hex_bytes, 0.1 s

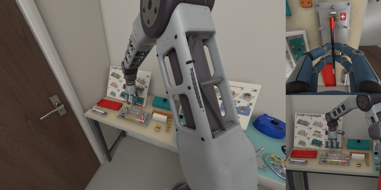R -75 414 542, 0 100 1, -38 1 -93, 2, tips 18 -10 146, 18 9 146, -18 9 146, -18 -9 146. Base. Head -18 33. Camera 541, 0 54 84, 100 0 0

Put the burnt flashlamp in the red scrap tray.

6E37D17FD800800800FFF800800800800800800800800800800800800800800800800800
